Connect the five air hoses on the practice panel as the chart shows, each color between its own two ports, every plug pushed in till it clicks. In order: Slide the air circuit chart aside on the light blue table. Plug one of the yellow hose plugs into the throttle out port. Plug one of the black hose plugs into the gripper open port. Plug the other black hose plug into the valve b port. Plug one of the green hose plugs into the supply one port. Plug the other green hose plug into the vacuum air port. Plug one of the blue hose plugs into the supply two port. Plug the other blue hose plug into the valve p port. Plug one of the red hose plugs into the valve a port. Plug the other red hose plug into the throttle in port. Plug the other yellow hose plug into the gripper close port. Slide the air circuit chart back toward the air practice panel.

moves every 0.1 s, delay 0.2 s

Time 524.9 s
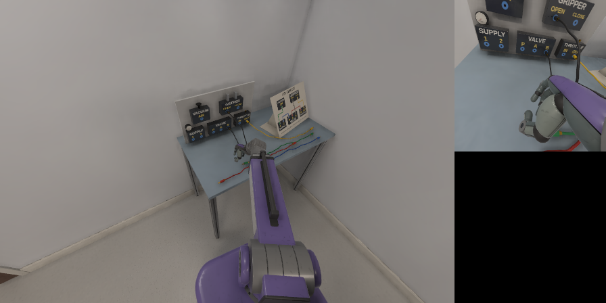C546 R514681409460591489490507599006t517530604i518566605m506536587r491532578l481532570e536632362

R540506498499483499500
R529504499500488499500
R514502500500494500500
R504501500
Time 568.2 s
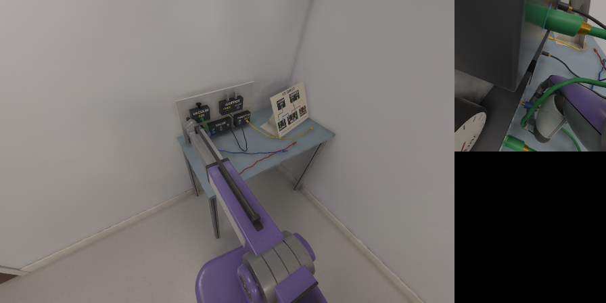C546 R458683456468591528588517544000t515537604i519558603m507533570r492529565l483531556e462632404

R495500506
R494500507
R493501507
R493501507
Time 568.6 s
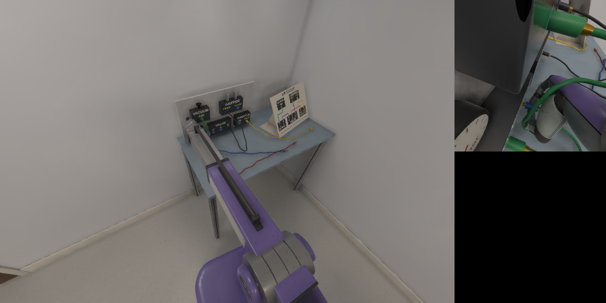C546 R457683457468591528588517544000t514537604i519558603m507533570r492529565l483531556e461632406

R493501508
R493501507
hold
hold
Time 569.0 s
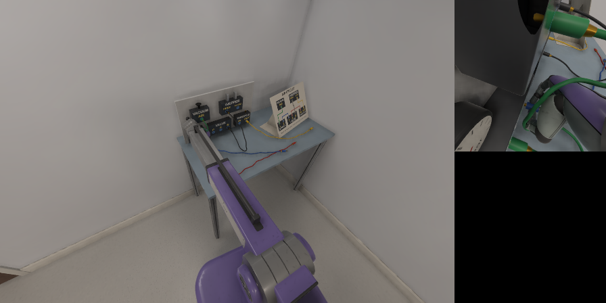C546 R457683458468591528588517544000t512537604i519558603m507533570r492529565l483531556e461632406

hold
R495501505500499500500
R496501503501499500500
R495503504
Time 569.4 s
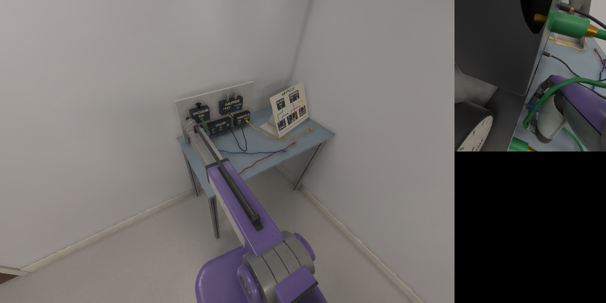C546 R457683458468590528588517544000t512538604i519558603m507533570r492529565l483531556e460632406

R493504505501500500500
R492503506
R492502507
hold
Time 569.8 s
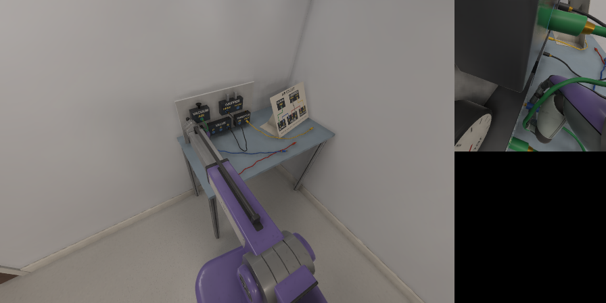C546 R457683458468590531588517544000t512538604i519558602m507533570r492529565l483531556e461633406

R495502505499499500500
hold
hold
R496502501i504481486l500500501
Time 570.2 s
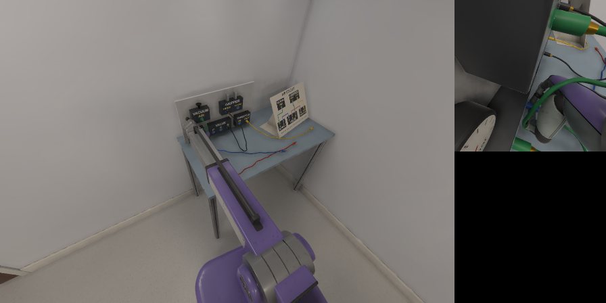C546 R456683459467589531588517544000t513537604i519558602m507533570r492529565l483531556e460633406

R498502499t507516491i503486491m500500503r500500502l500501504
R498502499t505504498i500498499m500501510r500501506l500500505
Rt503494501i498507502m500501513r500500509l500500511
Rt503492501i498508503m499503512r499502510l499501511
Rt503491502i499507503
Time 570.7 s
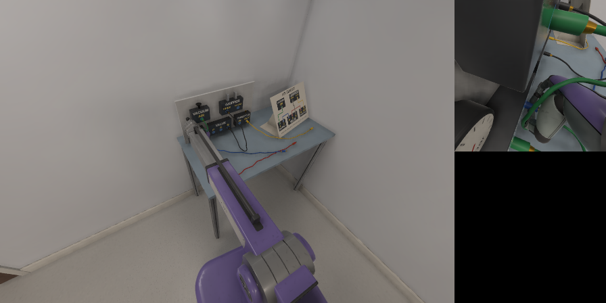C546 R456683458467589530588517544000t514537604i519558602m507533573r492529567l483531558e461633405

Rt502493500i499505502m499503505r500502504l500501505
R500499498i500501500m500502504l500501502
R504495492t502497499i500499500m500502504l500501502
R510489484m500502504
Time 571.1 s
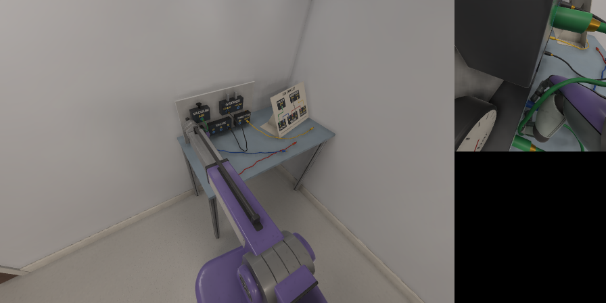C546 R456683458467590530588517544006t517529605i518566605m506535583r491531577l482532569e461633405

R521485475500498499500m500501502
R531486468500497497500t499500500m500500501
R539490465500498496500t499502500
R543493464500501496500t499503500
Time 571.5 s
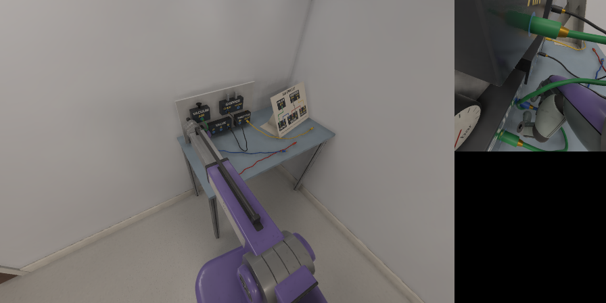C546 R462680450468590530587516546009t519527604i518566605m506537587r492531578l482533570e468629395

R546494465501504497500
R547495465502506497500
R547495465502508498500
R547495466501510498500
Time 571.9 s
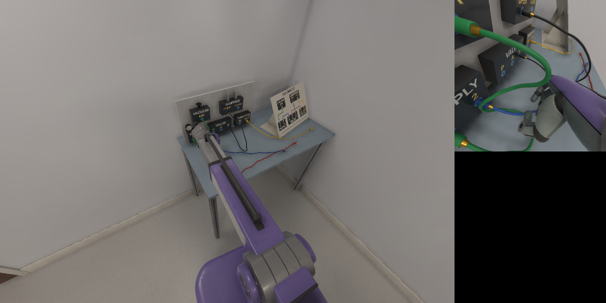C546 R479677436472591531589512544007t518529604i518566605m506537587r492531578l482533570e481628380

R547494469501514498500
R546494473500517498500
R542493478500519499500
R538493482500520499500
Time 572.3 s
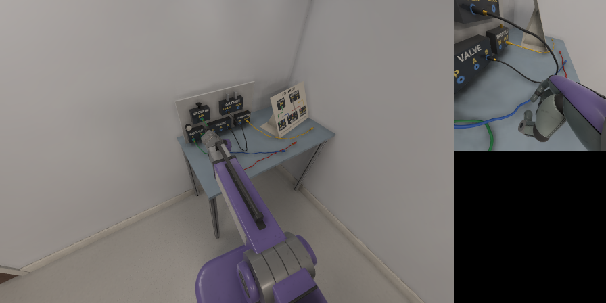C546 R495675425478591536594509533006t518530604i518566605m506536587r492531578l482533570e490627371

R535493485500521499500
R532493487499521499500
R530493488499521500500
R530493489500520500500
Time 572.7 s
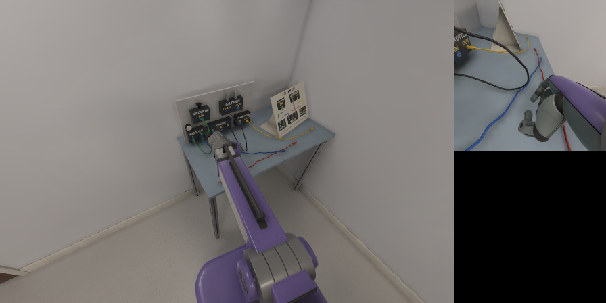C546 R511673417489591541599508507006t518530604i518566605m506536587r492531578l482533570e497625367

R531494489500521499500
R531495491499521499500
R531496493499520500500
R532497496500520500500
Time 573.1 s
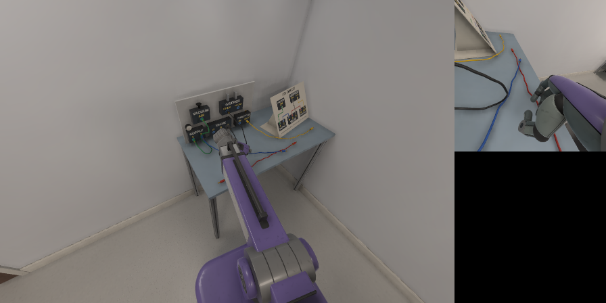C546 R524670412501591542597508479006t518530604i518566605m506536587r492531578l482533570e502623369

R532499499500520499500
R532501502500521499500
R533503506500520500500
R534504509500520500500
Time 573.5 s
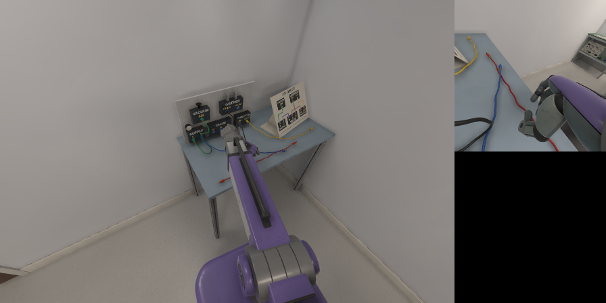C546 R537669410513591540588508453006t518530604i518566605m506536587r492531578l482533570e509622375

R535506513500520500500
R535508515499520500500
R535509516499520499500
R536510518500520499500
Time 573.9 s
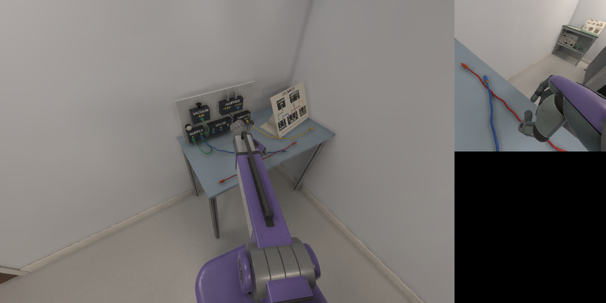C546 R550671413523591535572509431006t518530604i518566605m506536587r492531578l482533570e519624387

R538511520500520500500
R539513522500519500500
R540514524500518500500
R540516525501517500500
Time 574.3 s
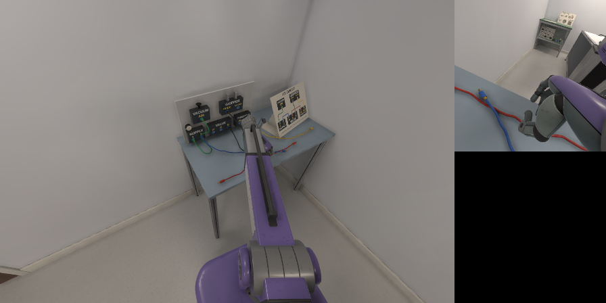C546 R565675420532591526549508413006t518530604i518566605m506536587r492531578l482533570e532628404

R538516524500515500500
R533514522500512500500
R522509515500508500500
R511503507501504499500
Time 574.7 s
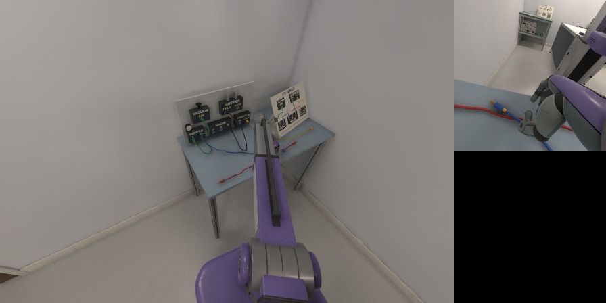C546 R583683431538591517525507403006t518530604i518566605m506536587r492531578l482533570e552635425

R503500501
hold
R500499499500500500500
hold
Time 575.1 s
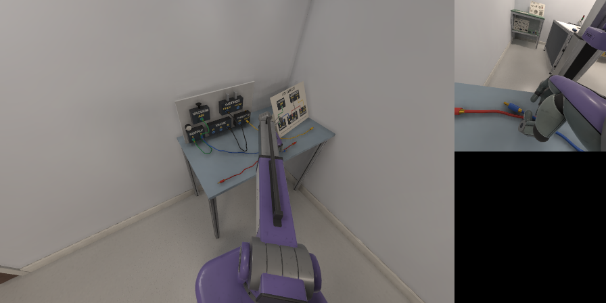C546 R587684434539591515520508402006t518530604i518566605m506536587r492531578l482533570e555636428

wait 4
R499499499
hold
hold
hold
R513509500504502502500
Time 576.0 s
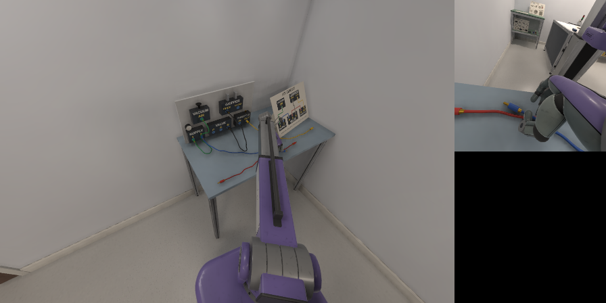C546 R587684434539591515520508402006t518530604i518566605m506536587r492531578l482533570e555636428

R524519501507503504500
R523522501506503504500
R515519500504502503500
R507512496
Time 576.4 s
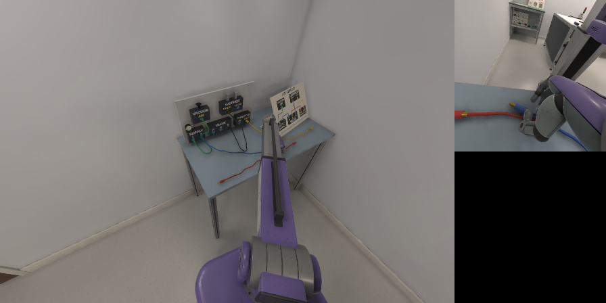C546 R593689434537591519517514402006t518530604i518566605m506536587r492531578l482533570e560638427

R503507491
R501506490
R500507493
R500505496
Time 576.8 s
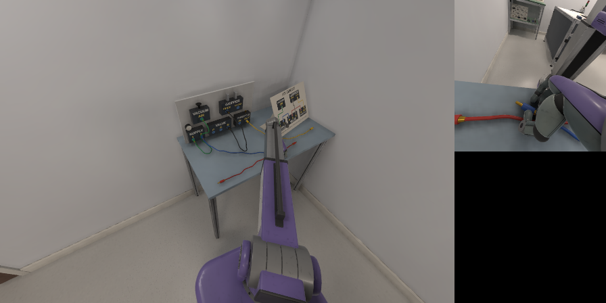C546 R595694432535591521515516402006t518530604i518565605m506536587r492531578l482533570e565642425

Ri499504502
Rt500502500i500500502
Rt500504500i500498502
Rt500505500
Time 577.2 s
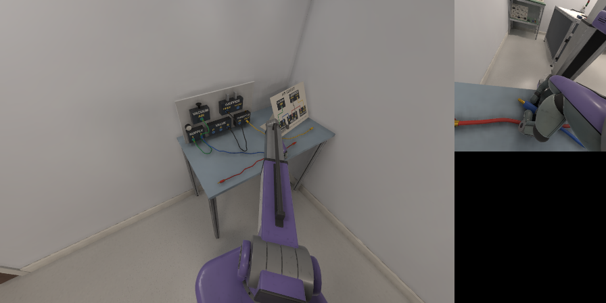C546 R596696431535591521515516402004t518530604i519560602m506536587r492531578l482533570e565643423

R500502500t499504500i500497501
Rt500504498i500499500m500500499
Rt500510495i501494497m500498496r500499496l501499498
Rt501515492i502489494l502499496
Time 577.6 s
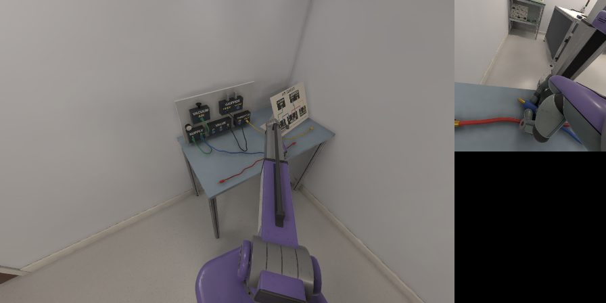C546 R596696431535591521515516402000t518532605i519558602m506536587r492531578l482533570e565643423

Rt501515491i502488493m500498496r500499496
Rt501515492m500498496r500499496l502500496
Ri502488493m500498496r500499496l501499496
Rm500499496r500499496
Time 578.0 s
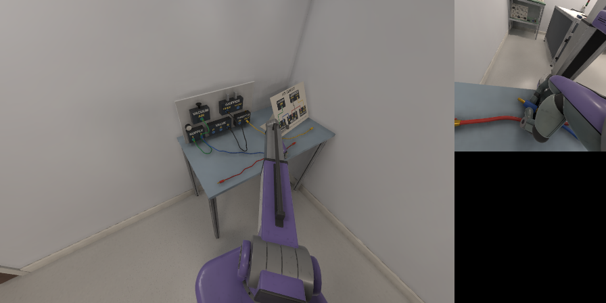C546 R595696431535591521515516402000t519535604i520557602m506534582r492530574l483531566e565643423

Rm501499496r500499496l501499496
Rm501499496r500499496l501500496
Ri502487492m500499496r500499496
Rm500499496r500499496l500500497
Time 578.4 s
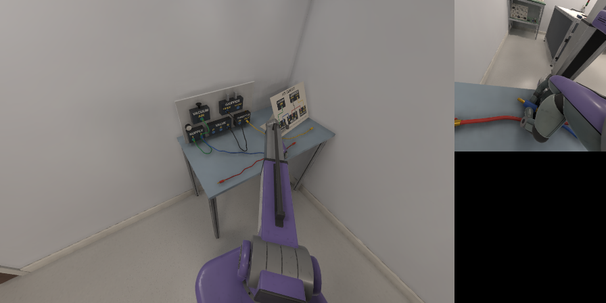C546 R595696431535591521515516402000t519535604i520558602m507533578r492529570l483530562e565643423

Rm500499496r500499496
hold
R500500500i503487493m500500497r500500497l500501499
R500494500
R497485498499498500500
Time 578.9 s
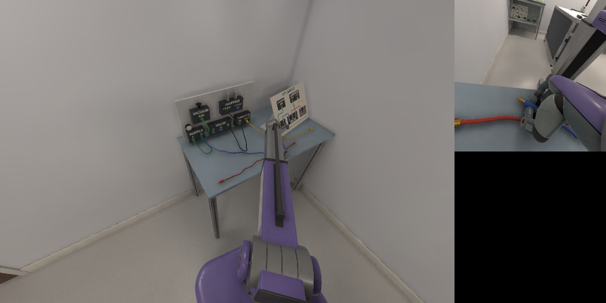C546 R596696431535591521515516402000t519535604i519558602m507531573r492528566l483530558e565643423

R487474495496493497500t501513492i503488493m500501498r500501498
R477468491495488496500t501508495i502492496l501500500
R468467488497484496500
R464469486500481498500t501509494i502491495
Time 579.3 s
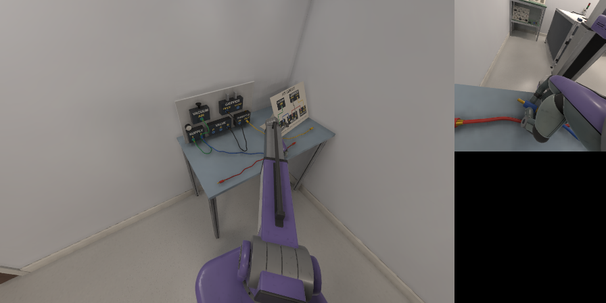C546 R594690430535591520519514403000t518536605i519558603m507532571r492528564l483531557e562639422

R462472485502479500500t501510493i502489493r499500499
R462474485503480502500t501512493i501488492
R462475486503480502500t502513492i501486491
R463475486503480502500t503514491i497486490
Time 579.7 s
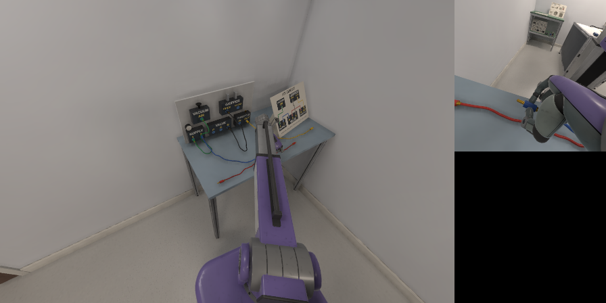C546 R580678426532591527543512410000t517536604i521558604m507533570r492529564l483531556e546629411

R463475486503480503500
R463475486503480503500i503486491
R463477488503480504500
R462479490503479504500
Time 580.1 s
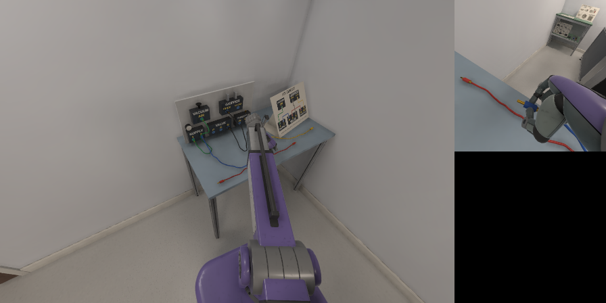C546 R564668421520590539566517427000t517536604i520558604m507533570r492529564l483531556e533620394

R462483494503479504500
R463487496503480504500
R463492500502480505500
R462496503502480506500
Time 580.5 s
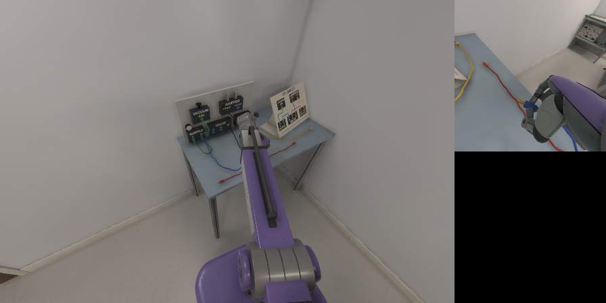C546 R548660417504589546583523449000t517536604i519558604m507533570r492529564l483531556e523612381

R462500506502480506500
R463502508502480507500
R463504510501480507500
R463505512501480507500
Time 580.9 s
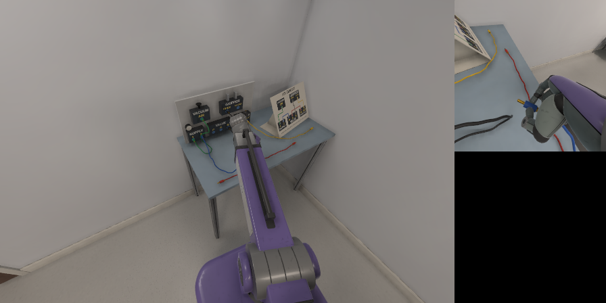C546 R532658419485587547592530474000t517536604i519558604m507533570r492529564l483531556e516610374

R462506512501480507500
R463507513500480507500
R462509516499480507500
R462513520499480508500
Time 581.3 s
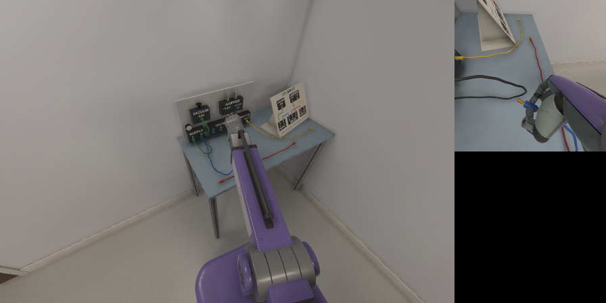C546 R516660423465584541592538500000t517536604i519558604m507533570r492529564l483531556e512611374

R463518527499481508500
R466523534498483508500
R469528540497486508500
R473530544497488508500
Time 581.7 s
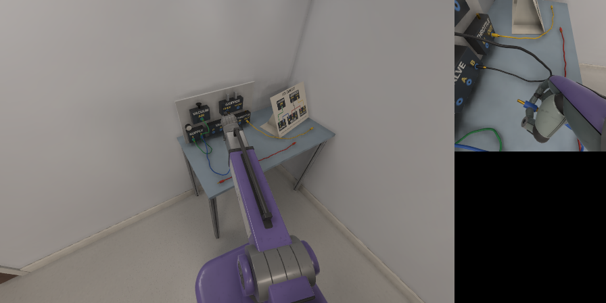C546 R500665430448581527585547524000t517536604i519558604m507533570r492529564l483531556e508614382

R477529544498490507500
R480525543498493505500
R482520540499495503500
R486515534499497502500
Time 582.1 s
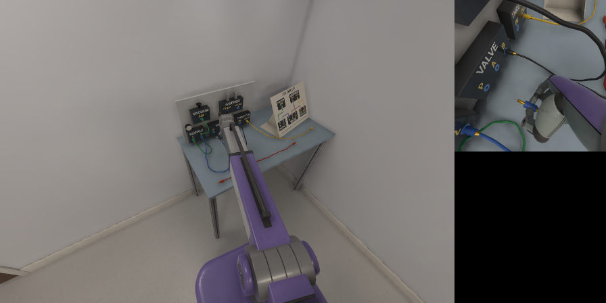C546 R488676446436576514575556537000t517536604i519558604m507533570r492529564l483531556e504623401

R492508521
R497503510500500501500t503514492i503486490
Rt503512494i503488492
Rt503507496i502491494
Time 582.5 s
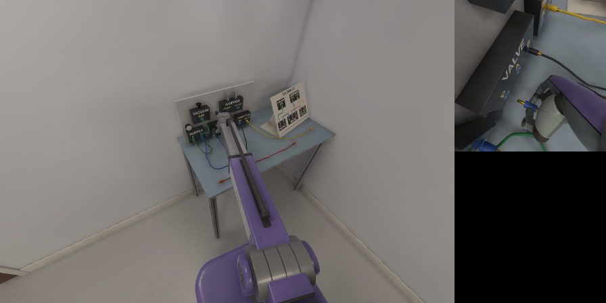C546 R481683460434574509571559539000t517536604i519558604m507533570r492529564l483531556e501629416

Rt502506497i501493495
hold
hold
hold
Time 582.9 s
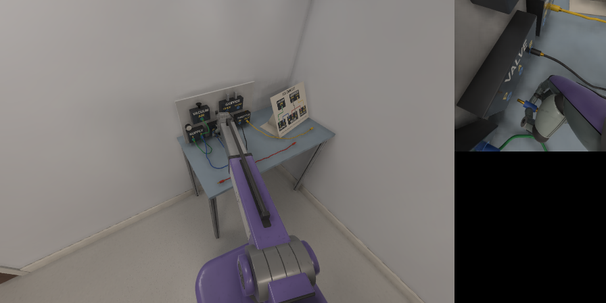C546 R481683460433574509570559540000t518536605i519558604m507533570r492529564l483531556e501629417

hold
hold
hold
hold
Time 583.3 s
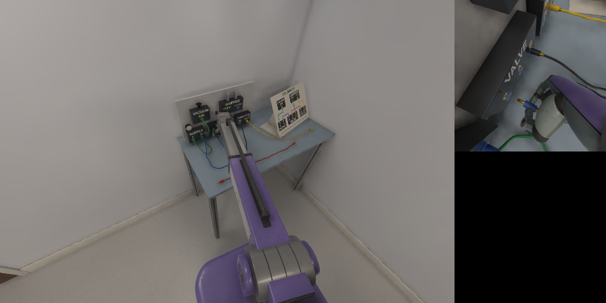C546 R481683460433574509570559540000t518535605i519558603m507533570r492529564l483531556e501629417

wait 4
R501498501500499500500
R499498505498496499500
R497497510497493498500
R495498510498494498500
R496498508
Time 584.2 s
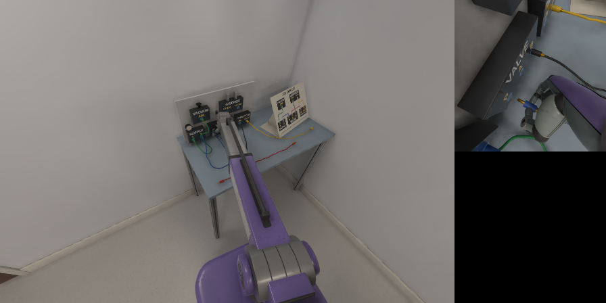C546 R481683461433574507570559540000t518535605i519558603m507533570r492529564l483531556e501629418

R497499505
R498498503
R499499501
hold
